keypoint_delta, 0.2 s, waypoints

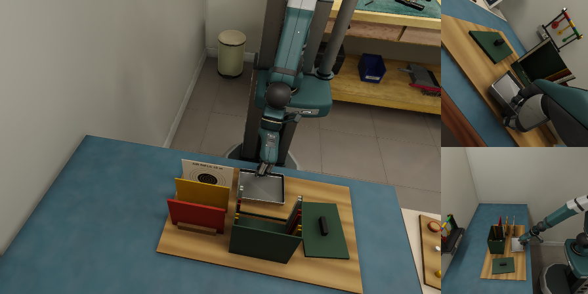R 152 715 524, -17 99 2, -8 1 -100, 16, tips 16 32 126, 23 64 125, 2 63 124. Base. Camera 757, 2 76 65, 100 -3 0

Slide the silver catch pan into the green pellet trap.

R498493471500499498504501527t500526491i499487496m501488494 B500500500
